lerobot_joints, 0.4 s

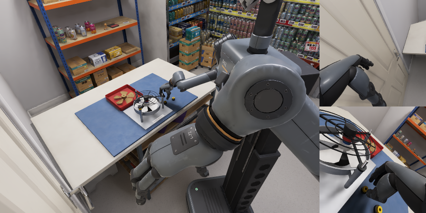R joints -38 35 4 111 3 -47 58, 323 -515 75, 1 1 -100, 73 -69 0, 21, tips 17 28 123, 25 66 125, 6 65 124, -13 40 67. L joints -5 88 50 121 94 -98 28, 429 416 615, 0 0 -100, -100 0 0, 96, tips 17 13 122, 29 -106 123, 6 -107 125, -18 -107 121. Torso joints 863. Base. Camera 459 601 946, -6 -76 -65, -99 12 -5
{"right_j1.pos": -38.5, "right_j2.pos": 34.7, "right_j3.pos": 3.6, "right_j4.pos": 111.2, "right_j5.pos": 3.2, "right_j6.pos": -47.4, "right_j7.pos": 58.0, "right_grip.pos": 21, "right_thumb_x.pos": 16.9, "right_thumb_y.pos": 28.3, "right_thumb_z.pos": 123.3, "right_index_x.pos": 25.2, "right_index_y.pos": 65.5, "right_index_z.pos": 124.9, "right_middle_x.pos": 5.6, "right_middle_y.pos": 65.4, "right_middle_z.pos": 124.4, "right_ring_x.pos": -13.1, "right_ring_y.pos": 40.2, "right_ring_z.pos": 66.5, "left_j1.pos": -5.1, "left_j2.pos": 88.0, "left_j3.pos": 50.3, "left_j4.pos": 120.7, "left_j5.pos": 93.9, "left_j6.pos": -97.5, "left_j7.pos": 28.4, "left_grip.pos": 100, "left_thumb_x.pos": 16.9, "left_thumb_y.pos": 12.7, "left_thumb_z.pos": 121.9, "left_index_x.pos": 29.1, "left_index_y.pos": -106.0, "left_index_z.pos": 123.5, "left_middle_x.pos": 5.6, "left_middle_y.pos": -106.9, "left_middle_z.pos": 124.6, "left_ring_x.pos": -18.0, "left_ring_y.pos": -107.0, "left_ring_z.pos": 121.0, "t1.pos": 863.0, "forward.pos": 0.0, "left.pos": 0.0, "turn_left.pos": 0.0}

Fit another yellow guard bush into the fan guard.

{"right_j1.pos": -36.4, "right_j2.pos": 32.8, "right_j3.pos": 2.1, "right_j4.pos": 106.8, "right_j5.pos": 0.8, "right_j6.pos": -45.0, "right_j7.pos": 58.2, "right_grip.pos": 20, "right_thumb_x.pos": 16.8, "right_thumb_y.pos": 29.7, "right_thumb_z.pos": 123.3, "right_index_x.pos": 25.1, "right_index_y.pos": 63.6, "right_index_z.pos": 124.9, "right_middle_x.pos": 5.6, "right_middle_y.pos": 65.1, "right_middle_z.pos": 124.9, "right_ring_x.pos": -13.1, "right_ring_y.pos": 40.3, "right_ring_z.pos": 66.5, "left_j1.pos": -5.1, "left_j2.pos": 88.0, "left_j3.pos": 50.2, "left_j4.pos": 120.7, "left_j5.pos": 93.9, "left_j6.pos": -97.5, "left_j7.pos": 28.4, "left_grip.pos": 100, "left_thumb_x.pos": 16.9, "left_thumb_y.pos": 12.7, "left_thumb_z.pos": 121.9, "left_index_x.pos": 29.1, "left_index_y.pos": -106.0, "left_index_z.pos": 123.5, "left_middle_x.pos": 5.6, "left_middle_y.pos": -106.9, "left_middle_z.pos": 124.6, "left_ring_x.pos": -18.0, "left_ring_y.pos": -107.0, "left_ring_z.pos": 121.0, "t1.pos": 863.0, "forward.pos": 0.0, "left.pos": 0.0, "turn_left.pos": 0.0}
